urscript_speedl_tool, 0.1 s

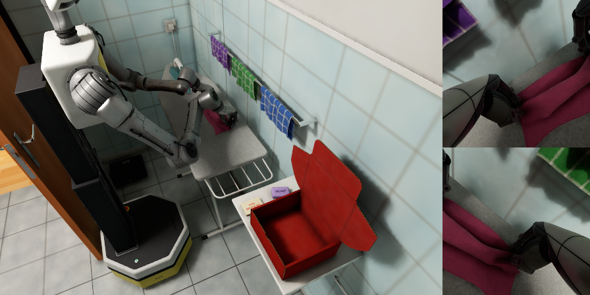R -19 956 1153, -4 100 -1, 89 4 46, 0, tips 19 51 131, 25 63 135, 6 62 134, -11 60 131. L -127 956 1341, -3 100 -2, -88 -3 -47, 0, tips 18 -47 132, 25 -61 136, 6 -59 134, -11 -55 131. Base. Camera 999, -4 70 71, 100 6 0

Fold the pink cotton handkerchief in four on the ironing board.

speedl(in_tool([-0.002, 0.001, -0.019, -0.06, -0.02, 0.00]), a=5) # right
rq_move(255) # right
set_thumb([0.000, 0.000, 0.000]) # right
set_index([0.000, 0.000, 0.000]) # right
set_middle([0.000, 0.000, 0.000]) # right
set_ring([0.000, 0.000, 0.000]) # right
speedl(in_tool([0.001, -0.005, -0.021, 0.05, -0.04, 0.00]), a=5) # left
rq_move(255) # left
set_thumb([0.000, 0.000, 0.000]) # left
set_index([0.000, 0.000, 0.000]) # left
set_middle([0.000, 0.000, 0.000]) # left
set_ring([0.000, 0.000, 0.000]) # left
set_base([0.000, 0.000, 0.00])
